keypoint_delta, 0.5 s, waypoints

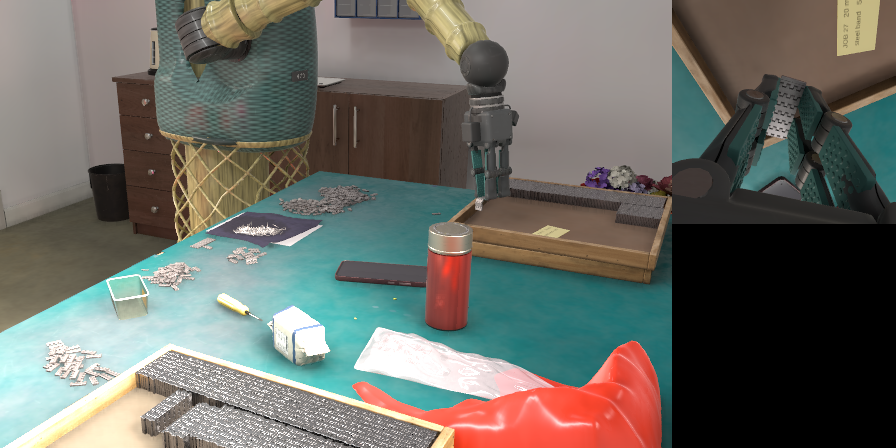R 296 377 1312, 11 99 -12, 40 -15 -90, 20. Camera 495, 0 32 95, 100 0 0

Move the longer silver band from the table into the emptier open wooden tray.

R568543533479497520474509532
